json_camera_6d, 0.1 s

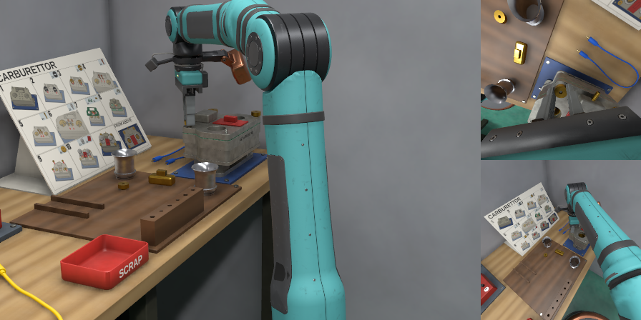R -122 -98 1706, 1 95 30, -24 -29 93, 22. Camera 539, 0 -95 -30
{"arm": {"position": [-0.122, -0.098, 1.706], "rotation": [-0.971, 0.076, -0.228, -0.240, -0.288, 0.927], "gripper": 0.022}}

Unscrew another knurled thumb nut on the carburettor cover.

{"arm": {"position": [-0.122, -0.098, 1.706], "rotation": [-0.671, 0.224, -0.707, -0.742, -0.197, 0.641], "gripper": 0.000}}
